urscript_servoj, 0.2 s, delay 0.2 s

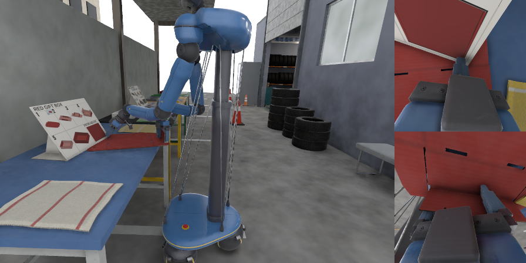R joints -42 -18 123 0 -106 0, 260 -55 815, 0 0 -100, 67 -75 0, 94. L joints -34 23 69 -28 -63 47, 630 -47 829, 64 7 -77, 10 -99 0, 0. Torso joints 681. Base. Camera 9 1308 1232, 1 -97 -26, -100 -2 3
servoj([-0.7351, -0.3065, 2.1506, -0.0048, -1.8457, 0.0041]) # right
rq_move(0) # right
servoj([-0.5986, 0.4001, 1.2074, -0.4868, -1.0944, 0.8148]) # left
rq_move(255) # left
set_torso([0.681])
set_base([0.000, 0.000, 0.0000])

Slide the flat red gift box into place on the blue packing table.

servoj([-0.7308, -0.3053, 2.1469, 0.0009, -1.8443, 0.0047]) # right
servoj([-0.5852, 0.4235, 1.1709, -0.4831, -1.0768, 0.8081]) # left
set_base([0.000, 0.000, 0.0003])
